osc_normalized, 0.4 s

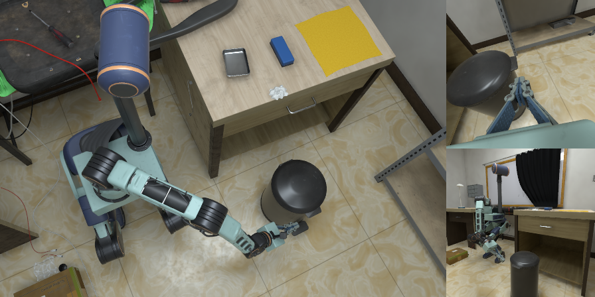R 418 583 385, 0 84 -54, 100 1 0, 0. Camera 508 117 2010, -31 20 -93, 43 90 5

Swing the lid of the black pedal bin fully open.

[0.000, -0.001, -0.089, 0.000, 0.000, 0.000, 1.00]
